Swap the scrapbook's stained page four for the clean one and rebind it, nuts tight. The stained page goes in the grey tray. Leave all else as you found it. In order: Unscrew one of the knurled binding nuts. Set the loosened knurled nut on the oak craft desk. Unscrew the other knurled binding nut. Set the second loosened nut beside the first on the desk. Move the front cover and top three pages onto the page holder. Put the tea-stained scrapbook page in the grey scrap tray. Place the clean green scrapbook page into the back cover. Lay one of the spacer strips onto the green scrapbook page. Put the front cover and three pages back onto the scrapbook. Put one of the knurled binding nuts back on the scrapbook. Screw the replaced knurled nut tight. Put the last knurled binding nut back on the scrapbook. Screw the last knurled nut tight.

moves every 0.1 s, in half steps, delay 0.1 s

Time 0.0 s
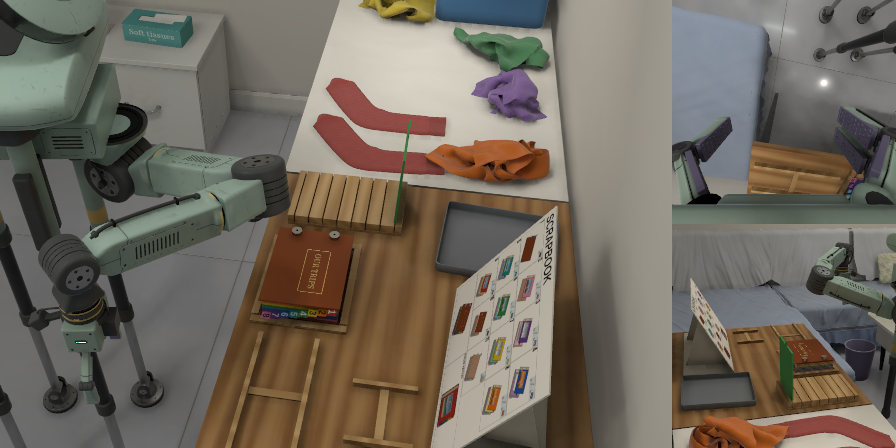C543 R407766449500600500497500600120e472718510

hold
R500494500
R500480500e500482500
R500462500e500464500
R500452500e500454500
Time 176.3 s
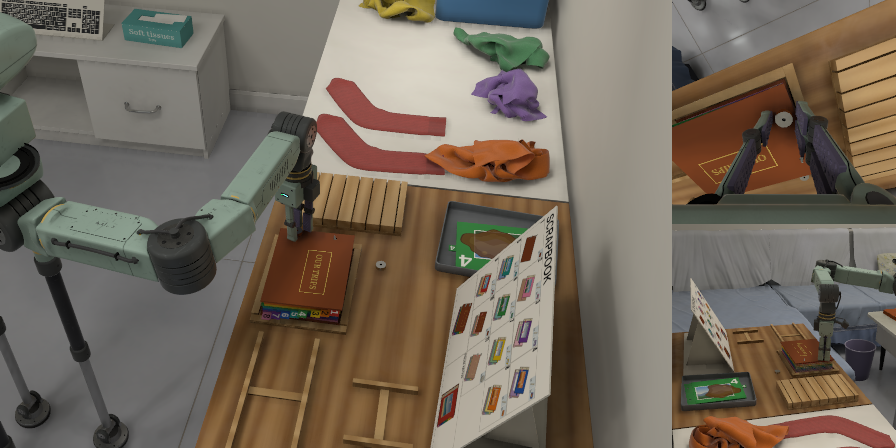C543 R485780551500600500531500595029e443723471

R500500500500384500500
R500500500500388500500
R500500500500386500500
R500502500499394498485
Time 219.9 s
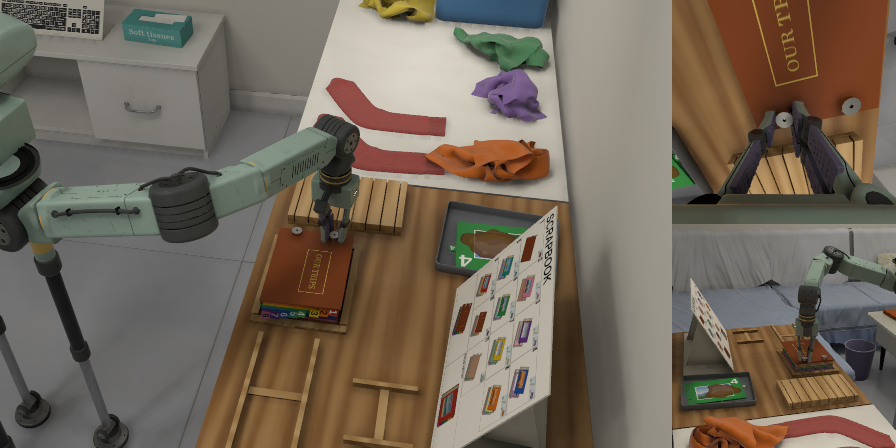C543 R504780548500600500408500539025e444706482

hold
R502498499500500500527
R500478500
R497454499
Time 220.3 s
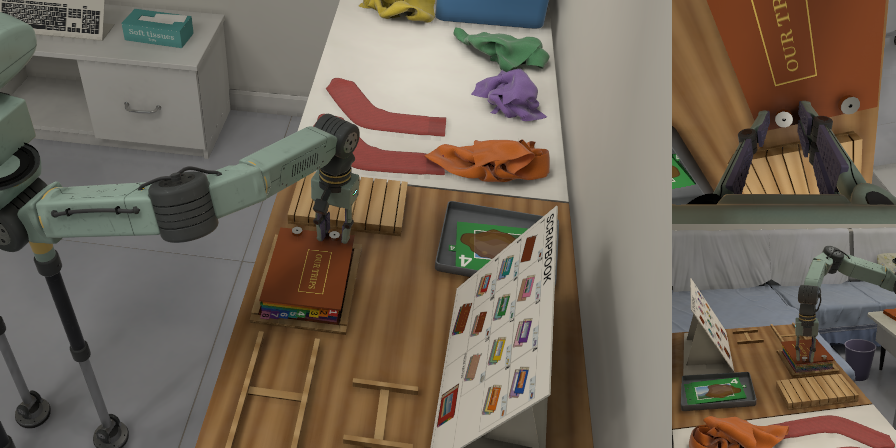C543 R505779548500600500408500539044e443705482

R491438496e490478494
R481430490
R466426484
R452418478e473472462
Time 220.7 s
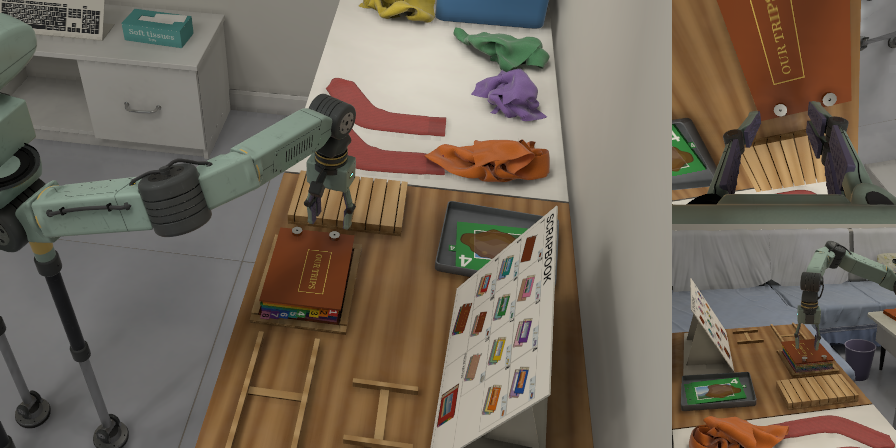C543 R501764546501600500408501539059e439698479

R447418477e471476459
R449426477e476484463
R458438482e482494471
R470456487499500503500e491500482
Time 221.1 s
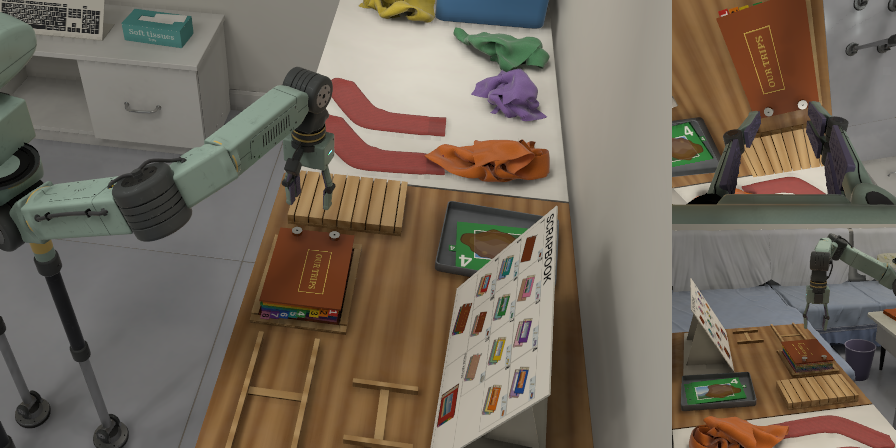C543 R490748541501600500408501539059e434694470

R485476492
hold
hold
hold
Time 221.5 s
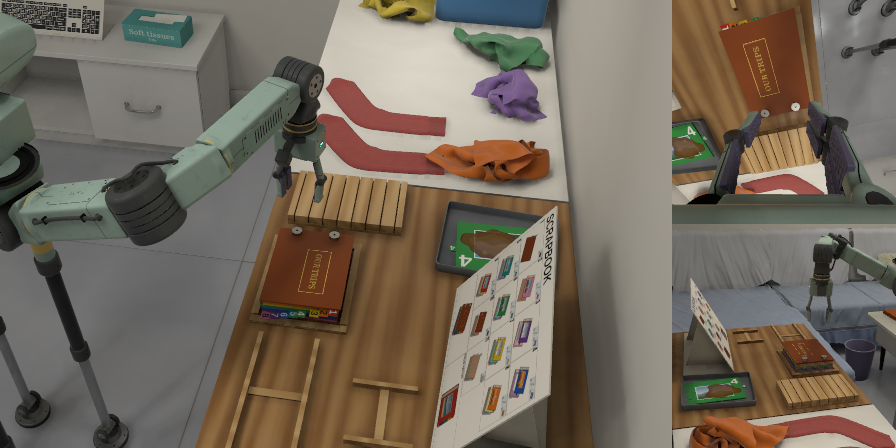C543 R488745540500600500408500539059e433694469

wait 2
R500502500
hold
R500502500
hold
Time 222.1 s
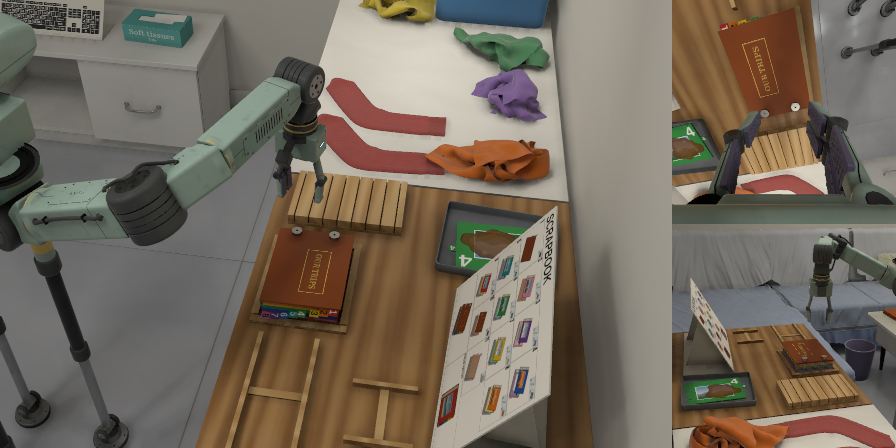C543 R488745540500600500408500539059e433694470

hold
hold
hold
hold
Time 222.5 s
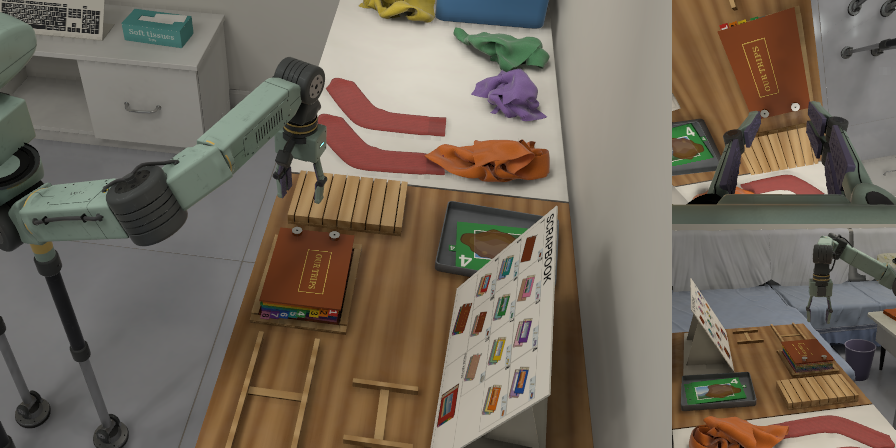C543 R488746540500600500408500539059e433694470

hold
hold
hold
hold
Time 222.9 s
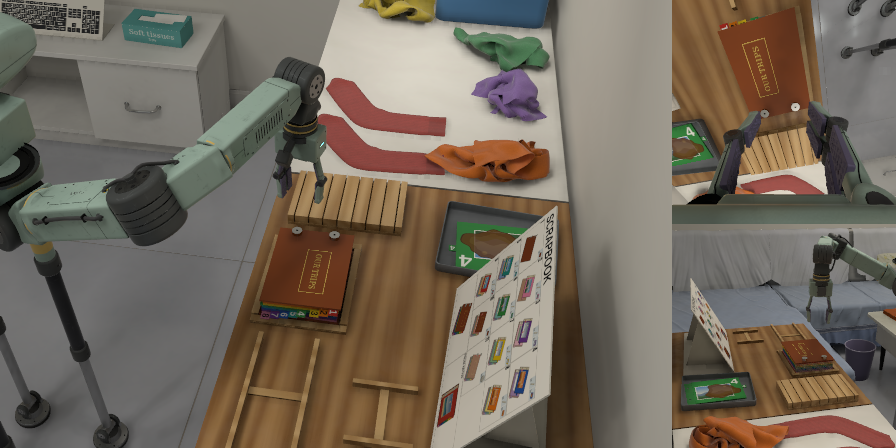C543 R488746540500600500408500539059e433694470

done
